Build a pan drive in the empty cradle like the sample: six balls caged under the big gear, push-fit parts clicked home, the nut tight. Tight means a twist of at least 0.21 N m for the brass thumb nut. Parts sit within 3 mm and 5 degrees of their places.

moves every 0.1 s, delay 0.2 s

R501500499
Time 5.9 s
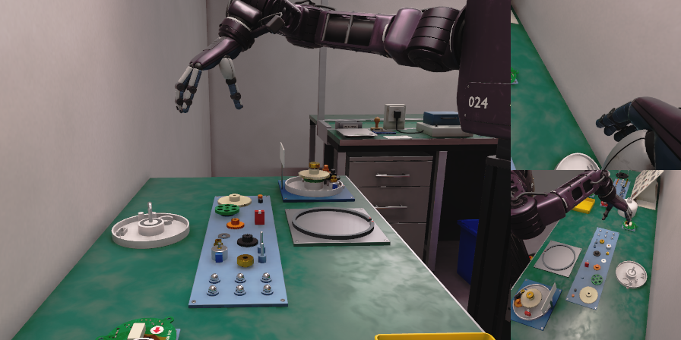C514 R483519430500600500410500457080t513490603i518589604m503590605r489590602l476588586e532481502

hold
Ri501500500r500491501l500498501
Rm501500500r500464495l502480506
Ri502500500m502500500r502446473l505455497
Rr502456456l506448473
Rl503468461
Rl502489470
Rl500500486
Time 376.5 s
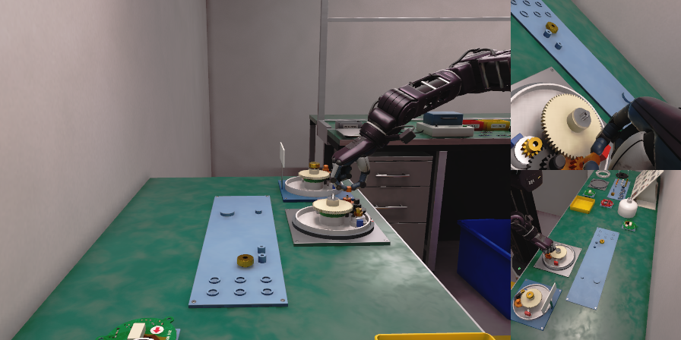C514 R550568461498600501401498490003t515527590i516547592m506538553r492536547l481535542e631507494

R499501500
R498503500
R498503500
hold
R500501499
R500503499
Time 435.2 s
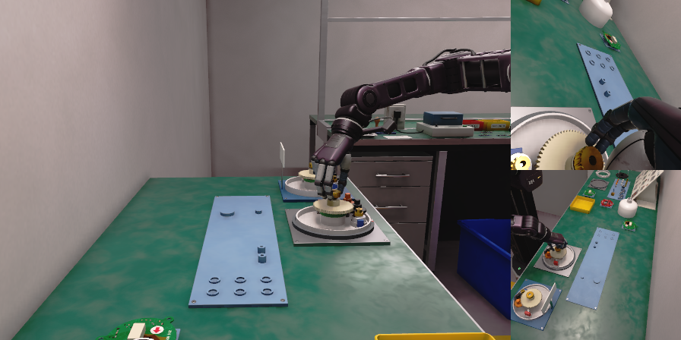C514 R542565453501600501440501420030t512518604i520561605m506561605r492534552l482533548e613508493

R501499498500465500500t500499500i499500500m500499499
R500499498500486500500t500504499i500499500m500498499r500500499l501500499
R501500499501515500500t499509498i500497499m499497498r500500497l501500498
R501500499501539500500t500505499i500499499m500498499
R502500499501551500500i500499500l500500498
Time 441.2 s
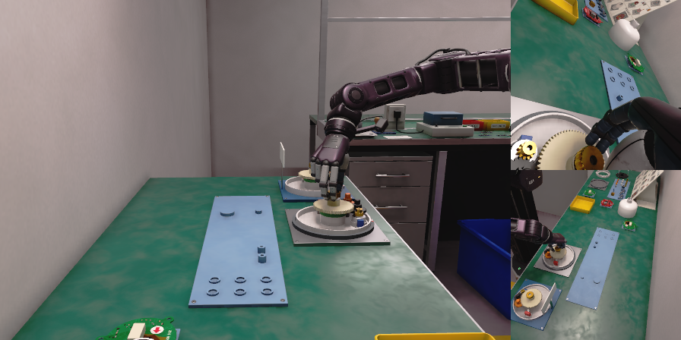C514 R542566453501600501456501410029t512518604i520560605m505560606r492534555l482533550e611507493

R501500498500501500500t500508498i499498499m500497498r500500498l500500499
R500499499501529500500t500511497i499497499m500496498l501500498
R501500499501547500500t500508498i500498499m500498499r500500497
R501499499501553501500i500499500l501500498e535494508
R501499499500552501500i500498500m500496499r500500498l500500498
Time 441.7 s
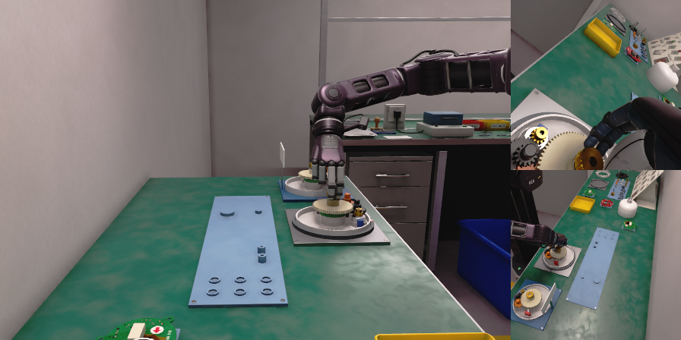C514 R542566453501600500479500402022t512522604i520556605m505557605r492534554l482533549e606508492

R501499498500549500500r500500498l500500498
R501500498500547500500t502508498i499496499m500494498r500500498l500500498
R500500498500547500500t502509498r500500498
R500500499500547500500t502510498i499496499m499493498r500500498l500501498
R500499499500550500500r500500498
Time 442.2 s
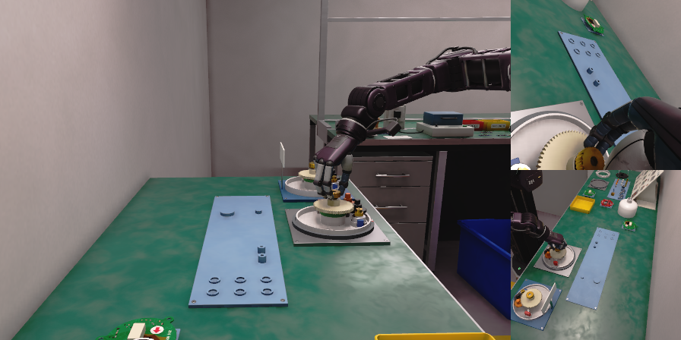C514 R542566453501600501412501453022t511522604i520556605m506558605r492534551l482533546e619506494

R500499499501552501500t502508498m499494498
R500499499501539501500t501503499i500498499m500497499r500501500e475502496
R500499500501520501500t500499500i500501500m501500500r500500501l500499501
R500499500500491499500t500497500i500503500m501503500
R501500500500466499500t500497500
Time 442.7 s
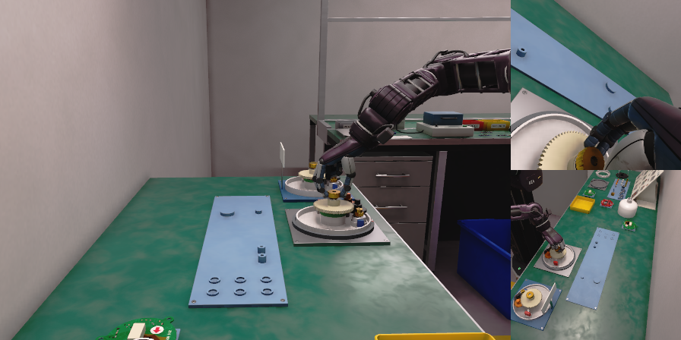C514 R542566452500600500405500530022t512523604i520556605m505558605r492534549l482534544e611508493

R501500500500453499500i500502500
R501500500500451500500r500500501l500500501
R500499499500452500500i500501500r500500502
R499499499500454501500t501499500l500500501
R499499499499454501500i500501500r500500502l501500503
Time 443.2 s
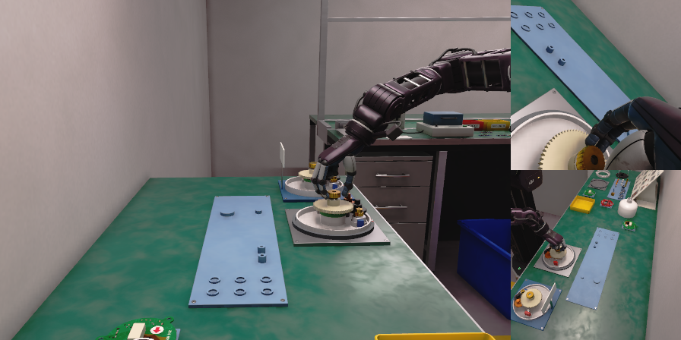C514 R542566453502600500402502480029t511519604i520559605m506561605r492533550l482533545e619506494

R499499499499453501500e481499498
R500500499499451500500t501504500i500496500m499495500r500500504l500500504
R500500498500449500500
R500499498500448500500t500504500i500496500m500495500
R500499498500463500500t500501500i500501500m500499499e473500493
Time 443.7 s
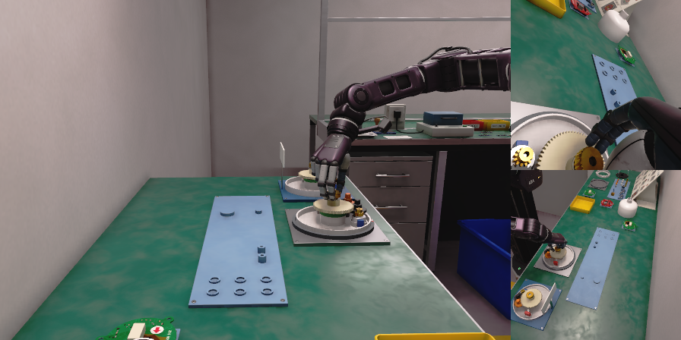C514 R542566453501600500446501416028t512519604i520560605m506560605r492533553l482533549e613506493

R500499498500483500500t500506499i500499500m500498499r500501499l500500499
R501500499500512500500t500511497i500497499m500497498r500500497l501500498
R501500499501537500500t500507498i500498499m500498499
R502500499501551500500l501500498
R501499499500553501500m500496499r500500498l500500498
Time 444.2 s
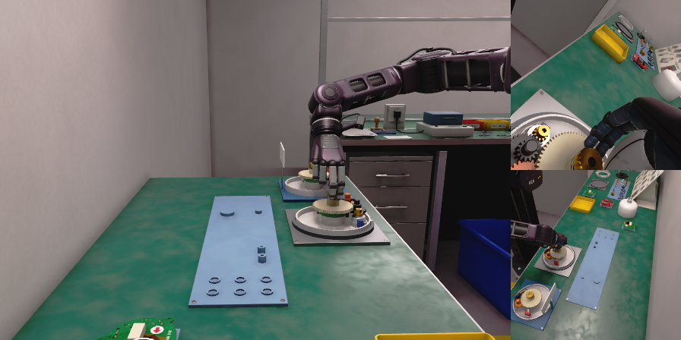C514 R541566453501600500488500401023t513521604i520557605m505556605r492534554l482533549e603506491

R500499499500551501500t502506499i499498500r500500498l500500498
R500499499500547500500t502507499i499497500m500494499r500500498l500500498
R500499498500545500500r500500498l500500498
R501500498500544500500t502509498i500496499m499493498r499500498
R500500499500546500500i500496499r499500498l500501498
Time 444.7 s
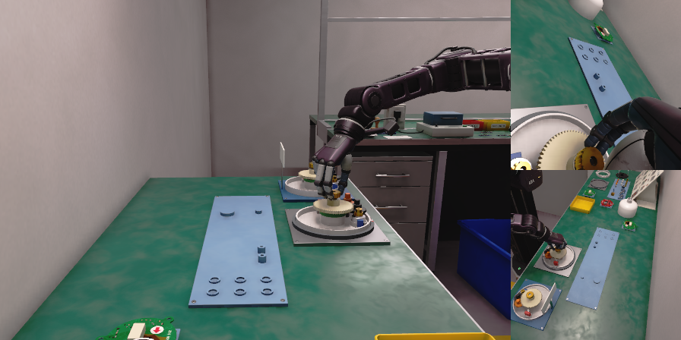C514 R542566453501600501417501444022t513522604i519557605m506557605r492533551l482533546e618506494

R500500499500549500500r500501498e482501498
R500499499501549501500t501506498i500497499m500495498r500501499
R500499499501536501500t500502500i500499500m500498500r500500501l500499500
R500499500501515500500t500499500i500501500m500501500l500499501
R501500500500485499500t500497500i500504500m500503500
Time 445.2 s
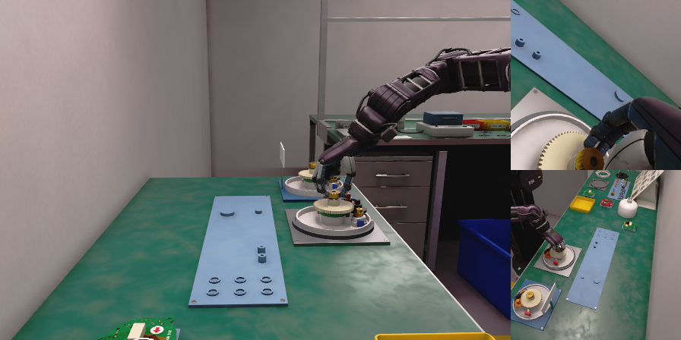C514 R542566453501600500402501521021t513522604i520556605m505557605r492534548l482534544e613507493

R501500500500462499500
R501500500500451500500t500498500m500502500
R500499500500451500500r500500502l500500501
R500500499500453500500t500499500r500500503
R499500499499454500500t500499500i500501500r500500503l500500501
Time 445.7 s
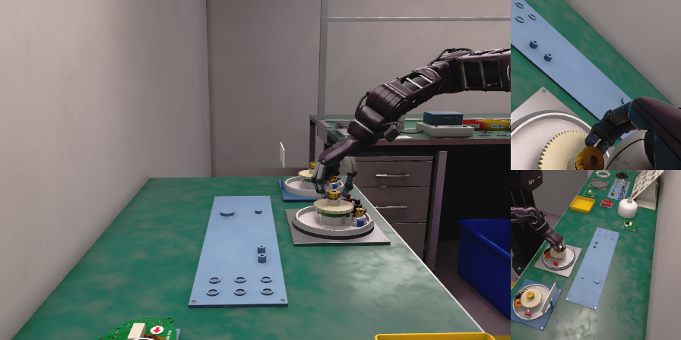C514 R542566453501600500400501493028t512519604i520560605m505560605r492533550l482533545e617506494

R499499499499454501500r500501503l501500501e488497499
R499499499499453501500r500501503l501500501
R500499499500451500500t500504501i500496501m500495500r500500503l501500504
R500500498500448500500
R500499498499450500500t500504500i500496500m500495500e465501492
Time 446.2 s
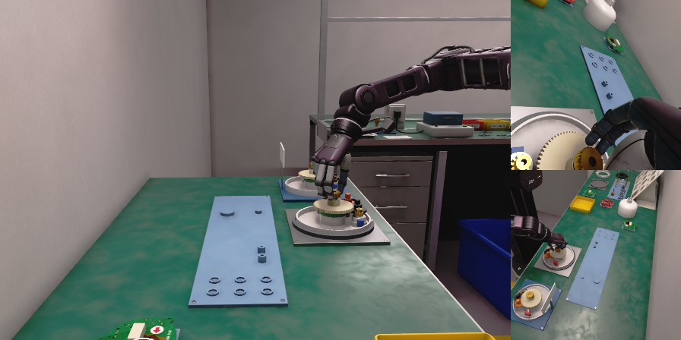C514 R542566453501600500436501423030t512518604i520561605m505561606r492534554l482533547e615505493

R500499498499465500500t500504499m500498499
R500499499500489500500t500509498i499497499m500497499r500500498l500500499
R501499499501518500500t500512497i499496499m500496498l500500498
R502499499501541500500t500508498i499498499m500497499r500500497
R501499499501552500500i500497499m500496499l500500498
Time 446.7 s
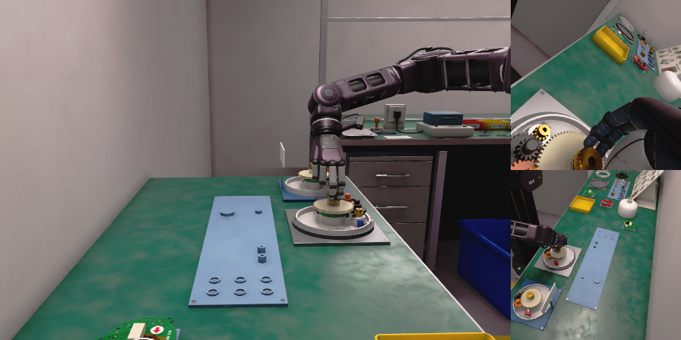C514 R541566453501600500494500400023t513521605i520557605m505556605r492534555l483533550e602506491

R501499499500553501500r500500498l500500498
R500499498500550501500t502508498i500496499m500494498r500500498
R501500498500547500500t502509498r500500498l501501498
R500500498500545500500t503510498m500492497r500500498
R500500499500546500500r500500498l500501498e500499501
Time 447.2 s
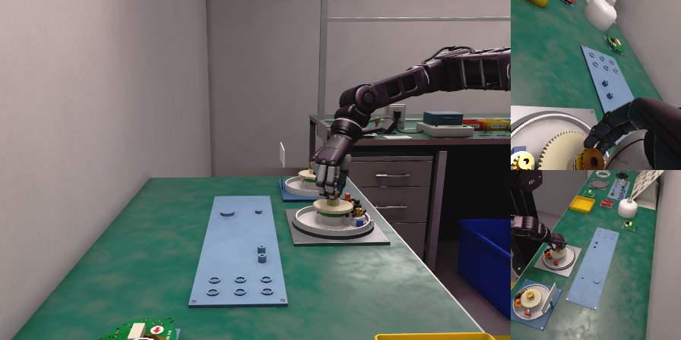C514 R542566453501600501424501435022t512522604i520556605m505557606r492533552l482533547e617506494

R500499499500547500500r500500498l500500498
R500499500501551500500r500501498l500500498
R500499500501547501500t502506499i499498500m499495499r500500499l500500499
R500499500501531501500t500501500i500499500m500498500r500500501l500500501
R500498500500514500500t500498500i500502500m500501500
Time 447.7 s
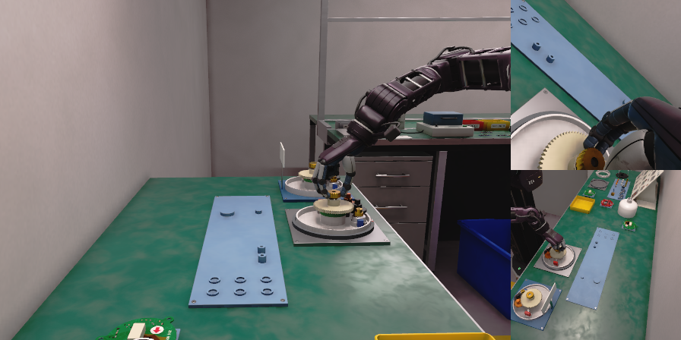C514 R542566452501600500400501509021t511523604i520555605m506558606r492534549l482534544e615506494

R501495500t501496500i500504500m500503500
R501494499t501492500i500508500m500507499r500500501l500500501
R500496499t501488500i500513500m500511499r500500503l500500501
Ri500510500m500508499r500500503l500500501
Rt501494500r500500503l500500501
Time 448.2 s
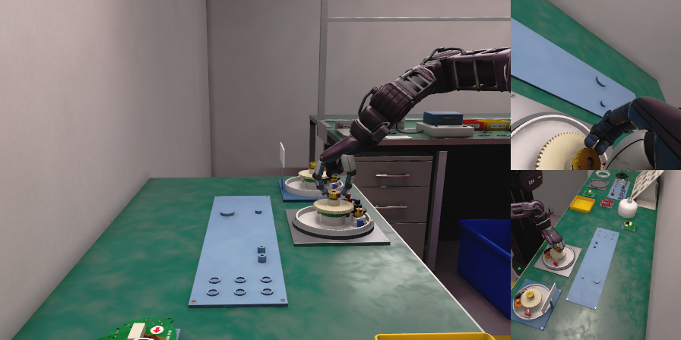C514 R542564453500600500407500537030t511518604i520560605m506562606r492534550l482534545e610506493

Rr500500503l500500501
Rr500500502l500500501
Rt500499500i499502501m499498500l500500501
Rt500494501i497508501m499484493l500500501
Rt500487500i495514500m499471477l500499503
Rt500483499i494516498m500471464
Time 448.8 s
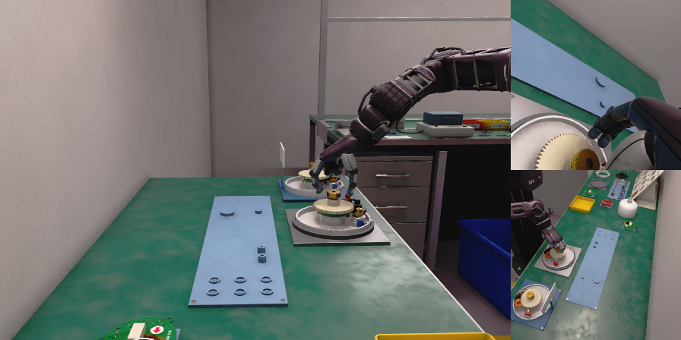C514 R542564453500600500407500537049t512509605i520570605m505569605r492533555l482534547e610506493

Rt500487498i495511498m501483469r500500501
hold
Rm500498494
Rm500500496
R501499499500499500500t501504501i500497501m500501496
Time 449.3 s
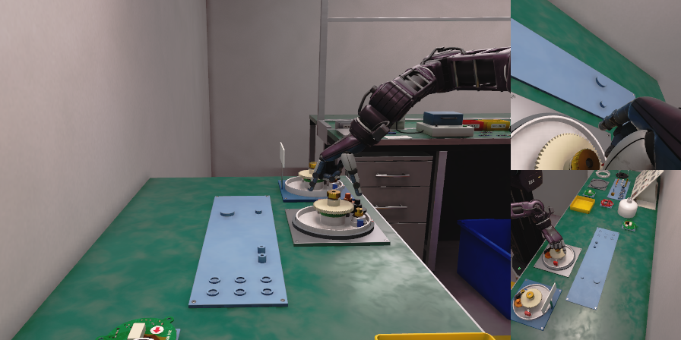C514 R542564453500600500407501537059t512491604i513589604m505536567r492533555l482533550e610506493

R501499499500483500500t501510499i500490498
R500500499500462500500t501514494i500488494
R500500500500451500500t500513488i500488488
R501499500500450500500t499511488i500490488
R500499499500452500500t500509493i500492494
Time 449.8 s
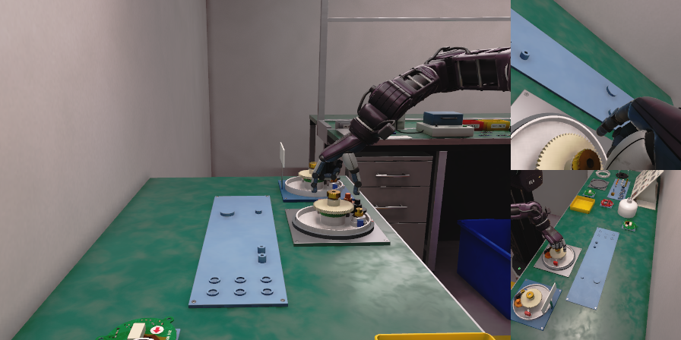C514 R542564452501600500401501514045t513500603i513578603m505537562r492533556l482533550e615506493

R499499500500453500500t500505499i501495499r500500499
R499499499500453501500t500502499i500497499r499500500
R499499499499451501500t500505498i500496498
R500500499499448500500t500500499i500499499
R500499498500446500500t500503499i500496499
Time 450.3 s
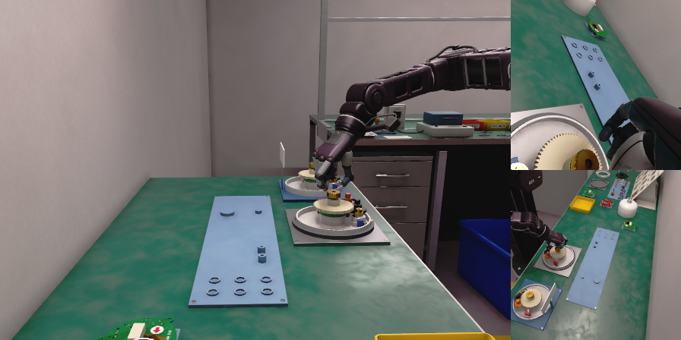C514 R542564453501600501423502436026t513512592i513566593m505537562r492533555l482533550e617505494

R500500497500448500500t500499500i500501500e461496491
R500502498500466500500i500501500
R499504499500485500500
R500507499500497500500
R500506499
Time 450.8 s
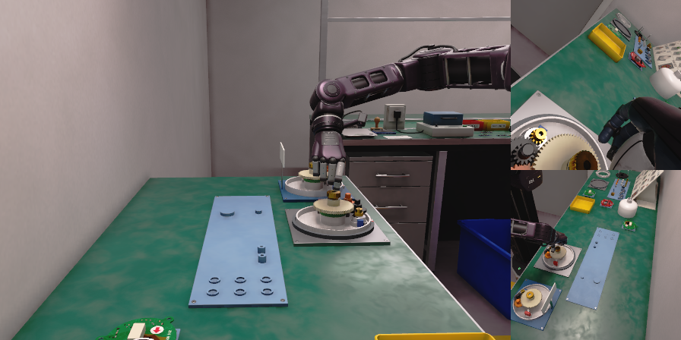C514 R541564453500600501495501400023t513514591i513564591m505537562r491533555l482533550e602505491

R500506499
R499506498
R500504499
R500502499
hold
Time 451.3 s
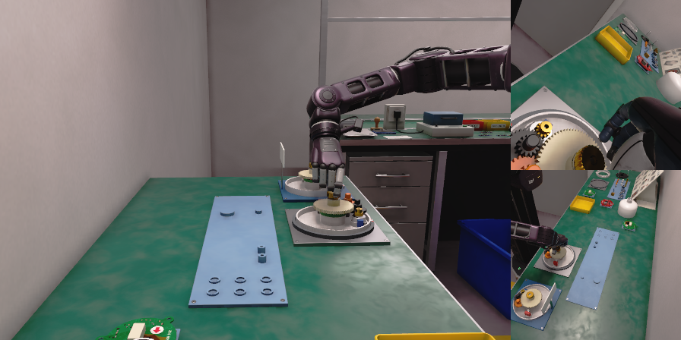C514 R541567453500600500497500400024t513514591i513565591m505537562r491533555l482533550e600506490

Rt501505500i501495500
hold
hold
Rt500501500i500495500
Rt499497499i500495500
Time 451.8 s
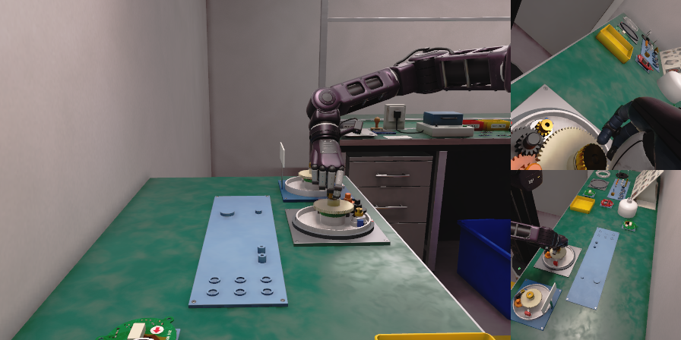C514 R541568453500600500497500400019t514517591i514561591m505537562r491533555l482533550e600506490

Ri500495500
Rt500497500i501495500
Ri500497500
Rt501507499i501494497m500500499r500500499l501500499
Rt501515496i502488493m500500497r500500498l501500498
Rt502520493i504483489r500500497
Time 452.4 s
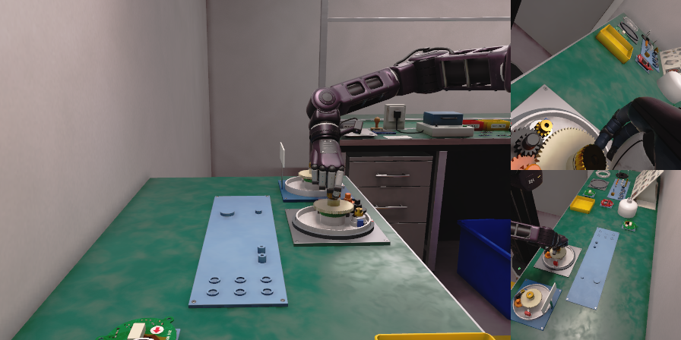C514 R541568452500600500497500400018t513515591i514555592m505537562r491533555l482533550e600506490

Rm500500497l501500498
Rt502520493i504480489m500500497r500500498l501500498
Rt502519492r500500498
Rm500500497r500500498l500500498
Ri504479487r500500498l500500498
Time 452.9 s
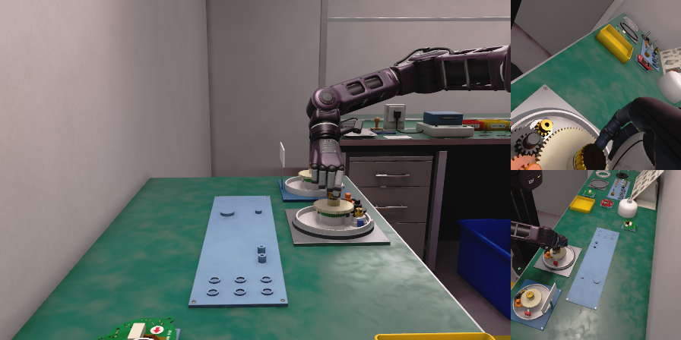C514 R541568453500600501497501400013t513520591i515554592m505537557r491533552l483533547e600506490

hold
Rm500500498r500501498l500501498
R501501499500506500500
R501501499500518500500
R501502499500528500500m500501499r500501499l500501499
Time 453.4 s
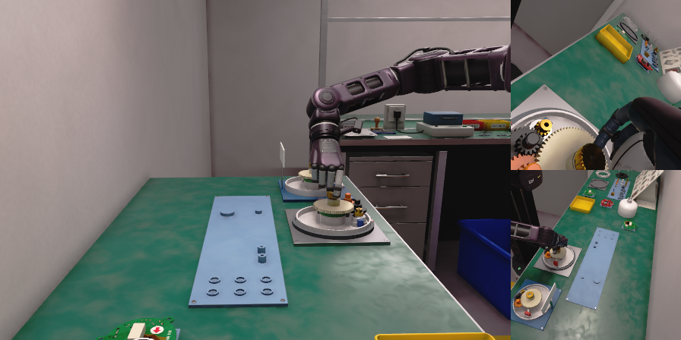C514 R541568453500600500497500400013t514520591i515555592m505537554r492534549l482533544e600506490

R500503499500533500500
R500503499500534500500
R500503499500534500500
R500503499500534500500t506518491i503480488r500501499
R500503499500535500500
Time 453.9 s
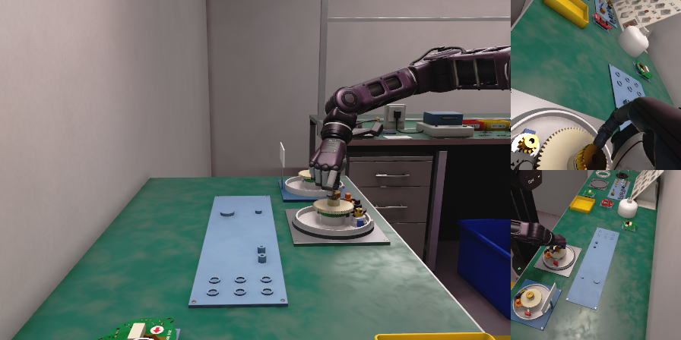C514 R541568453500600501450501413013t510520591i516555592m505538553r492535548l482535543e610506493

R500503499499531500500
R500503499499522500500
R500503499500515500500
R499500499500498500500t508518491r500501499
hold
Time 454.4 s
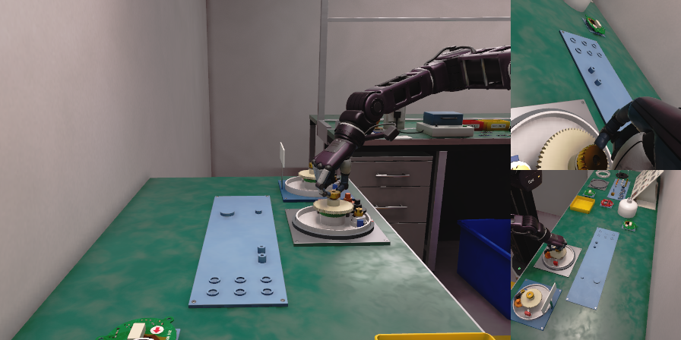C514 R541568453500600500416500446013t510520591i515555592m505538553r492535547l482535543e617506494

hold
hold
hold
R500503498500508500500
R499504498500516500500
R499505498500520499500
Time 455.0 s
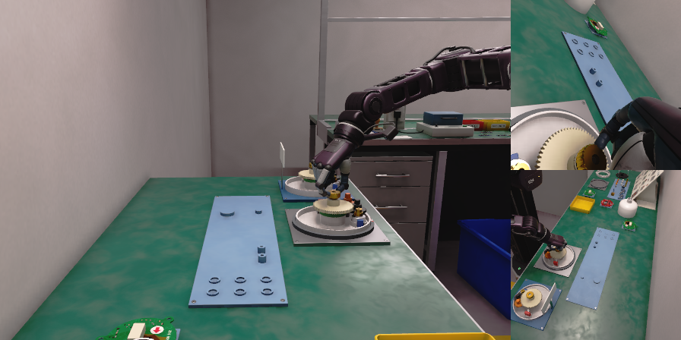C514 R541568453500600500418500442013t512520591i514555592m505538553r492536547l482535543e617506494

R500505498500521499500
R500505498500521499500
R500505499499521500500
R500505499499521500500t509519490
R500505499500521499500
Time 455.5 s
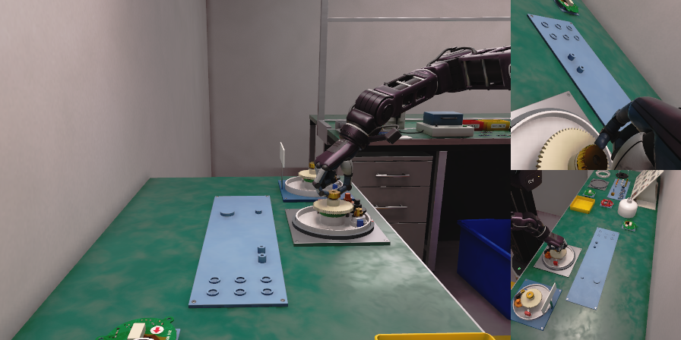C514 R541568453500600500405500469013t510520591i514555592m505538553r492536547l482535543e618506494

R500505499500522499500
R500505499500521499500
R500504499500514500500
hold
hold
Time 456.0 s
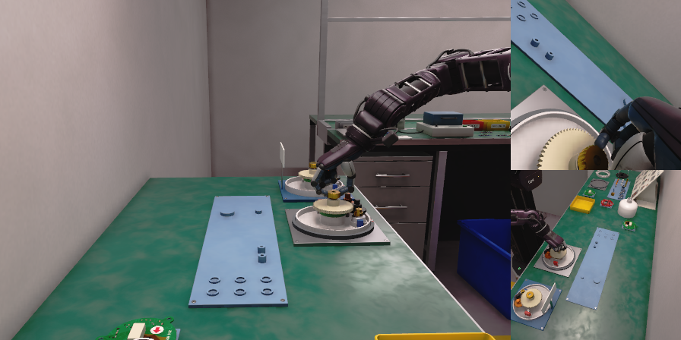C514 R541568453500600500400500503013t509520591i515555592m505538553r492536547l482535543e616507493

hold
R500504499500507499500t511519490i504480489
R500504499500513499500
R500504499500516499500
R500504499500517499500
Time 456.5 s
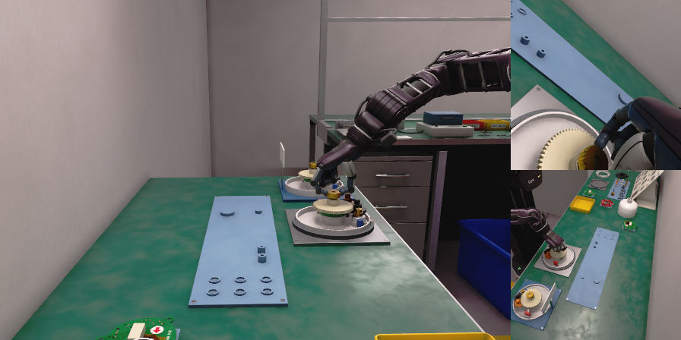C514 R541568453499600500401499512013t511520592i515555592m505538553r492536547l482535543e614508493

R500504499500517499500e487500498
R501504499500516500500
R501504499500511500500
hold
hold
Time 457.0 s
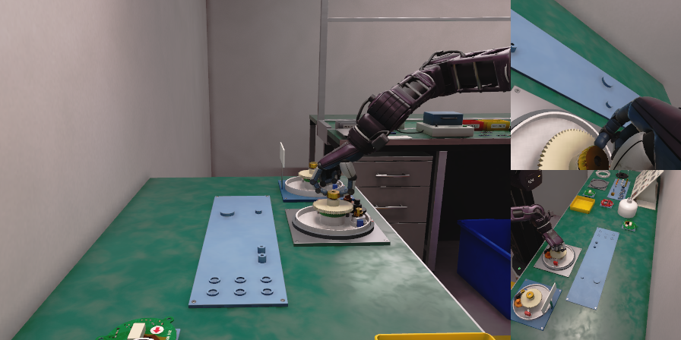C514 R541568453499600500406499535013t511520592i515555592m505538553r492536547l482535543e610508492

R500503499t508515493i502485493
R500502499t503505498i501494498
R501501499t500499500i500501500
Rt499496500i500503500
R500501499t499494501i500505500
R500501499500501499500t501489500i499511499m500499504r500499504l500500502
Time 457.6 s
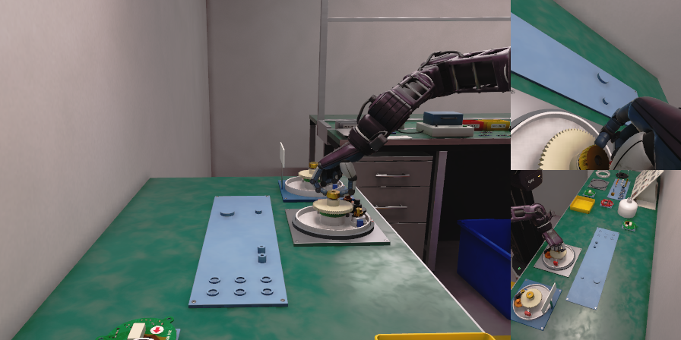C514 R541568453499600500408499538015t511520592i515556592m505538553r492536547l482535543e609508492

R500500499t502495499m500500505r500499503l500499503
Rt502499498i499505499m500500505r500498506l501498505
Rm500500505r500500503l500499503
R500499499m500499504r500501503l500500503
R500495499m500499503r500500502l500500502
